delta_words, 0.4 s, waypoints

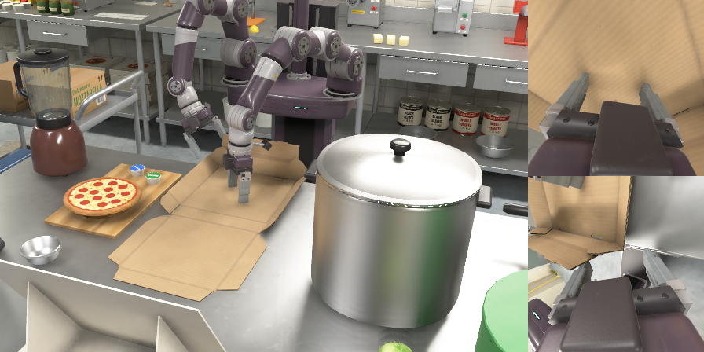R -160 767 1727, 46 82 -33, -86 51 6, 94. L -68 805 1509, -6 100 -2, -35 0 94, 93. Base. Camera 1681, 0 45 89, 100 -1 0

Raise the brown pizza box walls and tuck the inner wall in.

R left 17 up 7 near 56 tipaway 6 cw 2 tipleft 14 open 1 L left 1 down 9 away 1 ccw 1 open 1 B500500500
